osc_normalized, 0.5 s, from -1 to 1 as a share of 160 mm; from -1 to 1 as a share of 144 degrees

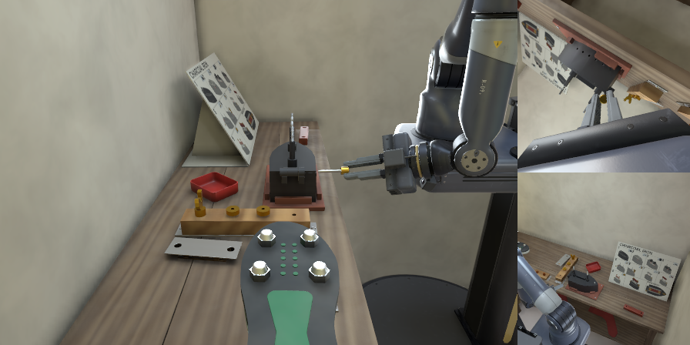R 321 193 93, 90 -34 -28, 0 65 -76, 14. Base. Camera 452 925 412, 7 -91 -40, -100 -7 -4

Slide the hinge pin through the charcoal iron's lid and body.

[0.056, 0.000, 0.001, -0.003, 0.001, -0.001, 1.00, 0.000, 0.000, 0.000]
